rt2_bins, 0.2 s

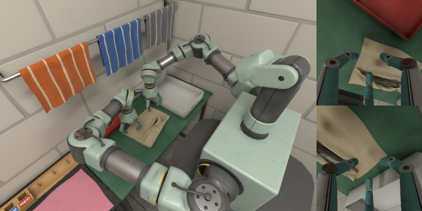R 546 -161 890, 0 0 -100, 36 -93 0, 58, tips 0 -37 147, 32 18 147, -32 18 147. L 531 32 886, 7 -3 -100, 87 -49 8, 56, tips 0 36 147, 31 -18 147, -31 -18 147. Base. Camera 49 362 1625, 45 -53 -72, -78 -62 -3

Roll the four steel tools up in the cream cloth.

0 131 128 128 128 129 102 152 128 128 128 128 128 128 128 128 128 130 128 127 129 127 138 154 128 128 128 128 128 128 128 128 128 128 128 128
